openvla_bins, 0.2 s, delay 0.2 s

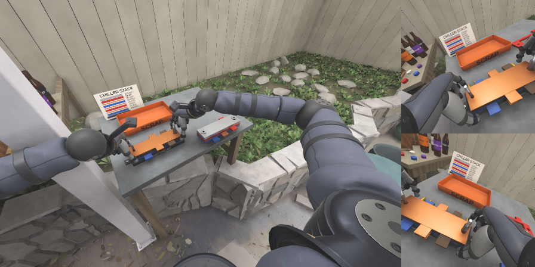R -100 -6 623, -25 80 54, -57 -57 59, 47, tips 15 4 124, 15 89 125, 6 43 74, -10 40 66, -22 39 59. L -255 69 545, 23 58 78, 57 57 -59, 47, tips 15 -4 125, 15 -89 126, 7 -43 74, -10 -40 66, -22 -39 60. Base. Camera 466, 0 -73 -69

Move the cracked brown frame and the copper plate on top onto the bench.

128 128 129 128 128 128 125 128 128 128 128 128 128 128 128 128 128 128 128 128 128 128 128 128 129 128 128 128 127 128 128 128 128 128 128 128 128 128 128 128 128 128 128 128 128 128 128
